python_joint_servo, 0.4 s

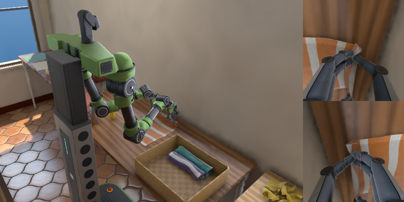R joints -16 8 101 -15 -60 -162, 608 -106 879, 20 -1 -98, -98 1 -20, 0, tips 0 -7 145, 12 6 146, -12 5 146. L joints -19 9 100 -16 -60 -160, 610 81 879, 20 0 -98, 98 -1 20, 0, tips 0 9 144, 12 -7 146, -12 -6 146. Torso joints 629. Base. Camera -574 -1198 1920, 58 66 -48, 75 -66 1
right.servo_j([-0.276, 0.148, 1.766, -0.261, -1.050, -2.830])
right.gripper.move(0.000)
right.move_thumb(0.000, -0.007, 0.145)
right.move_index(0.012, 0.006, 0.146)
right.move_middle(-0.012, 0.005, 0.146)
left.servo_j([-0.323, 0.165, 1.741, -0.285, -1.044, -2.797])
left.gripper.move(0.000)
left.move_thumb(0.000, 0.009, 0.144)
left.move_index(0.012, -0.007, 0.146)
left.move_middle(-0.012, -0.006, 0.146)
torso.move(0.629)
base.move(0.000, 0.000, 0.000)

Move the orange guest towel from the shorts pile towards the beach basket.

right.servo_j([-0.305, 0.027, 1.761, -0.445, -0.726, -2.665])
right.move_thumb(0.000, 0.017, 0.131)
right.move_index(0.012, -0.012, 0.137)
right.move_middle(-0.012, -0.013, 0.137)
left.servo_j([-0.352, 0.048, 1.735, -0.474, -0.729, -2.624])
left.move_thumb(0.000, -0.013, 0.132)
left.move_index(0.012, 0.011, 0.137)
left.move_middle(-0.012, 0.010, 0.138)
